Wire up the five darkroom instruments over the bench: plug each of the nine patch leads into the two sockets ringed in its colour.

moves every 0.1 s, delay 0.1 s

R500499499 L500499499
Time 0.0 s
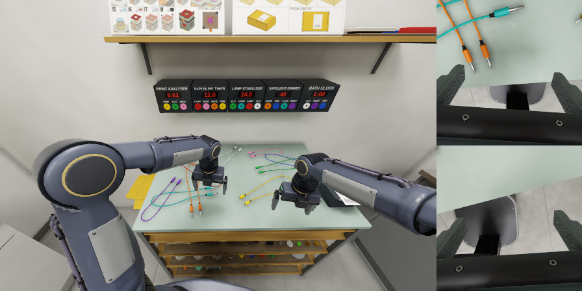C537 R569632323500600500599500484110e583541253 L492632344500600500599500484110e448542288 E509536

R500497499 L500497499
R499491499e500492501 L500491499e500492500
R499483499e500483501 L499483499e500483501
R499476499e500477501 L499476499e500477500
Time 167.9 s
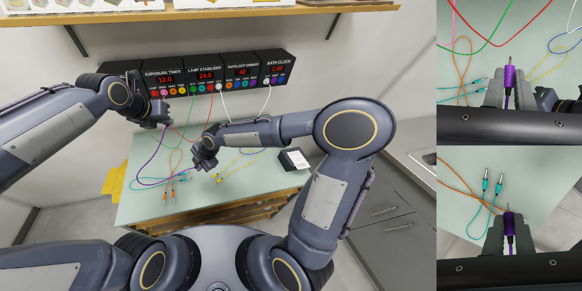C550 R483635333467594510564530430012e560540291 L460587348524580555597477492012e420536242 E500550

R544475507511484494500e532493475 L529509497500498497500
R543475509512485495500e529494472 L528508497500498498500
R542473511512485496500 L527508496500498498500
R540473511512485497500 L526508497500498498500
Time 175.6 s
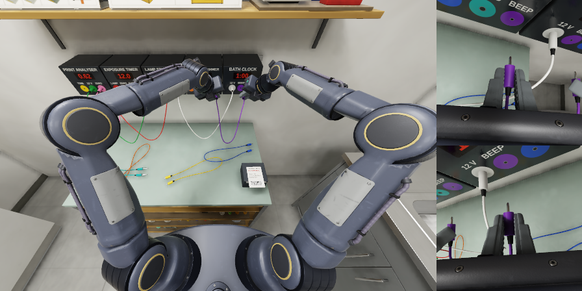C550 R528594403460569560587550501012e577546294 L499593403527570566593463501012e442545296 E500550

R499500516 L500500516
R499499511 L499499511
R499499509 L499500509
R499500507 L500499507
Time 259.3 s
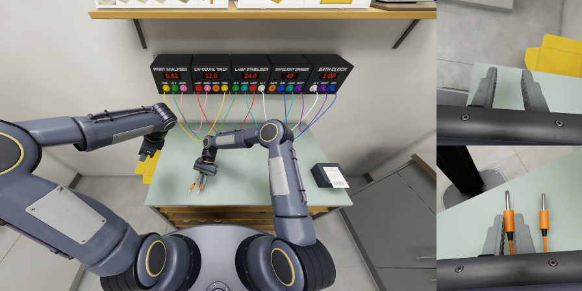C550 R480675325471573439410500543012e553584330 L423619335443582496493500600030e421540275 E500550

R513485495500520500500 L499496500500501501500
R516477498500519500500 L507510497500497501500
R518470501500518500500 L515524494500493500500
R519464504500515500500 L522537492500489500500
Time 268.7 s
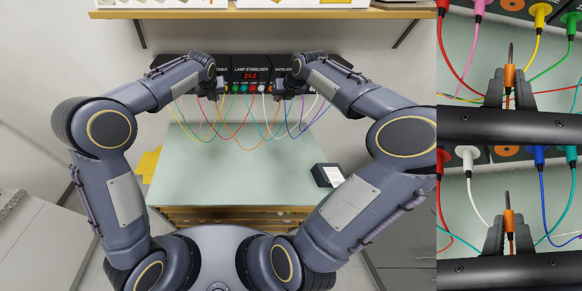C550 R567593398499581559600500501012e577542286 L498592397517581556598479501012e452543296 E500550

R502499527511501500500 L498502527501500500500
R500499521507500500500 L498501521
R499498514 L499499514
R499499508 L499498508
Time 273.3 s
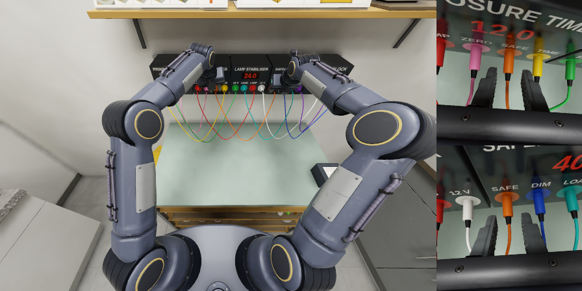C550 R568590407500573569600500500030e577542285 L497590407517581557598479500030e454546300 E500550

R505496447499500499500 L492497447500500506500
R508503447 L490503447500500508500
R510508447 L488508446500500509500
R512513448 L487513448500500509500
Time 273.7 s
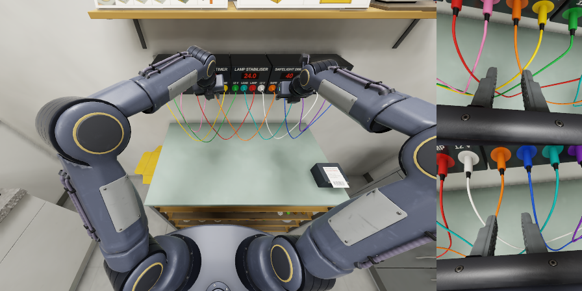C550 R571589385500573569600499500030e580536265 L494589386510582557599488500030e448536282 E500550

R511519451499500500500 L487520452500500508500
R510527455498500500500 L487527456501500507500
R509534462 L488533461503500505500
R509539467498500500500 L489539466504500503500
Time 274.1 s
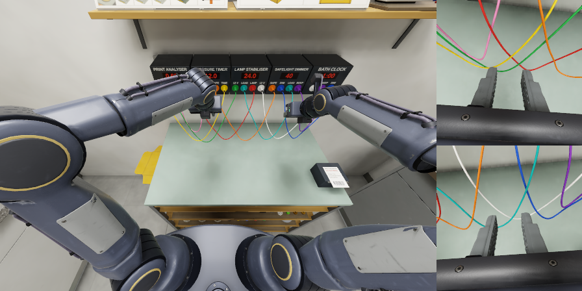C550 R576599366500574568600500500030e581535250 L489599367501581559600499500030e442533270 E500550

R509543470497500500500 L490544470504500501500
R507540475 L492541475503500500500
R506536479498500500500 L493536478503500500500
R504525485 L495525484
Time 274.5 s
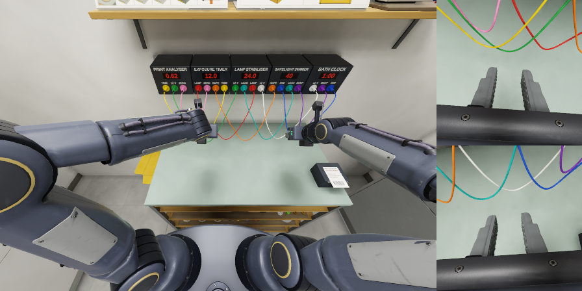C550 R579616355500575566600500500030e580535247 L486616356500578563600500500030e441532266 E500550

R502511492499500500500 L497512492
hold
R499499499
hold
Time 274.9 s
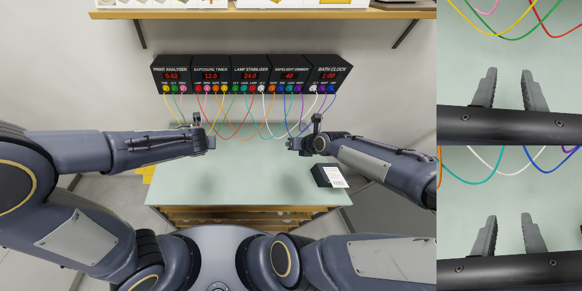C550 R580621352500576565600500500030e580535247 L485621353500577564600500500030e442532266 E500550

hold
hold
L500499499501500500500
hold
hold
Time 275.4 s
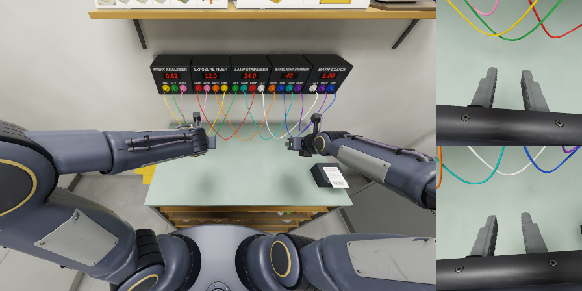C550 R580621352500576565600500500030e580535247 L485621353500576565600500500030e442532266 E500550

hold
hold
hold
hold
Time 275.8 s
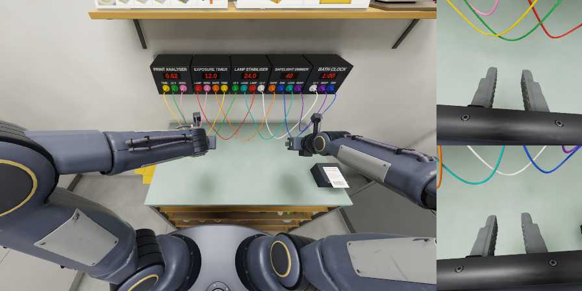C550 R580621352500576565600500500030e580535247 L485621353500576564600500500030e442532266 E500550

hold
hold
hold
hold
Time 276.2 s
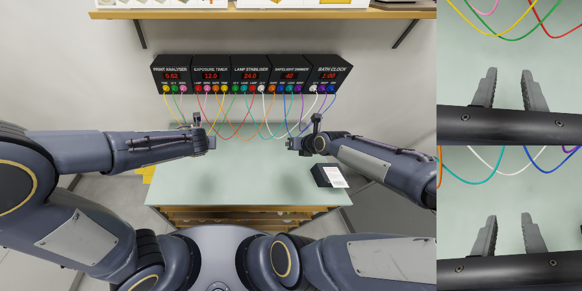C550 R580621352500576565600500500030e580535247 L485621353500576564600500500030e442532266 E500550

done
